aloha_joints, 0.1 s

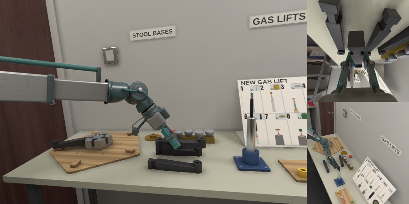R joints 83 80 138 133 -20 -51 37, 85 -834 76, -21 -52 -83, 93 -37 0, 27. Torso joints 662. Base. Camera -498 -563 343, 93 -32 -17, -33 -94 -7
[1.455, 1.396, 0.138, 0.133, -0.356, -0.889, 0.651, 0.28, 0.662, 0.000, 0.000, 0.000]

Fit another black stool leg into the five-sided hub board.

[1.432, 1.444, 0.121, 0.116, -0.246, -0.888, 0.440, 0.00, 0.662, 0.000, 0.000, 0.000]
